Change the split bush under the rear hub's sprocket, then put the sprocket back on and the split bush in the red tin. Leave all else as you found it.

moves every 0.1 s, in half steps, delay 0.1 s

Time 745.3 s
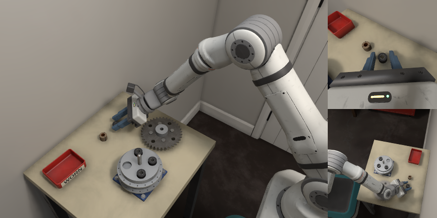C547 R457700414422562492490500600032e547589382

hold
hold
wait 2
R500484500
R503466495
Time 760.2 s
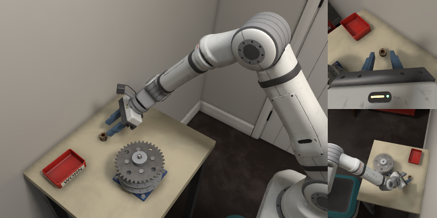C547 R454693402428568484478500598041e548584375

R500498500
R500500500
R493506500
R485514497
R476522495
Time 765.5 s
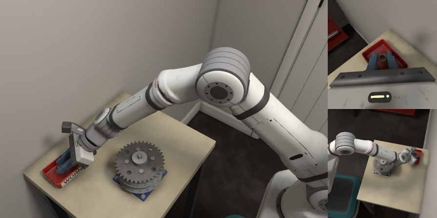C547 R420698367429567478471500596024e528596359

hold
hold
R501490498
R503478500
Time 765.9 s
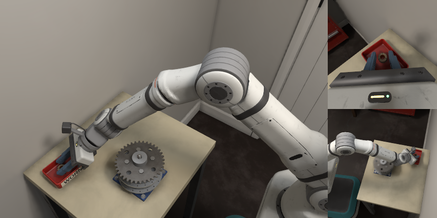C547 R420698367429567478471500596033e528596359

R509454501
R520430507
R538418512500500500537
R559426518
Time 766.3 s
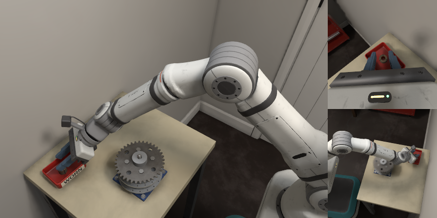C547 R423687368429567478471500596033e536587358

R563446518
R550468513
R529486508
R512496504
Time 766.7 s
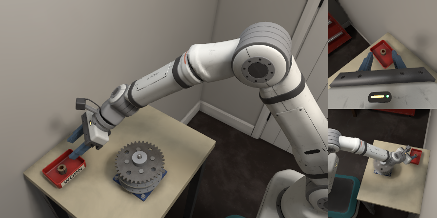C547 R433677371429567478471500596055e544580358

hold
hold
hold
hold
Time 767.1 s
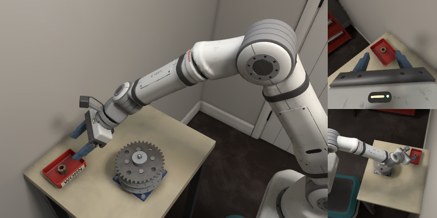C547 R435677371429567478471500596070e545579358

hold
hold
hold
hold
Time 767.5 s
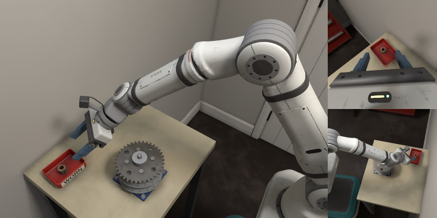C547 R435677371429567478471500596070e545579358

hold
hold
hold
hold
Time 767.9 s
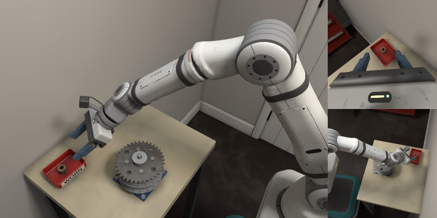C547 R435677371429567478471500596070e545579358

done
